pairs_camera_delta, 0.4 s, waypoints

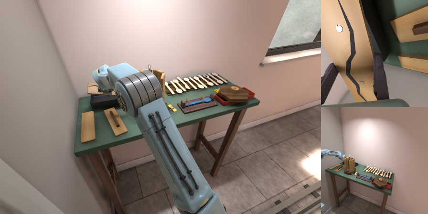R -284 -70 803, -25 30 92, 9 95 -29, 62. Base. Head -21 38. Camera 1593, 0 -79 -61

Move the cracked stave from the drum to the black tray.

position x=+22 y=-9 z=+84 rotation rx=+1.5 ry=+5.3 rz=-15.5 grip=-9 | base forward=+0 left=+0 turn_left=+0.0 | head pan=+0.1 tilt=+0.0
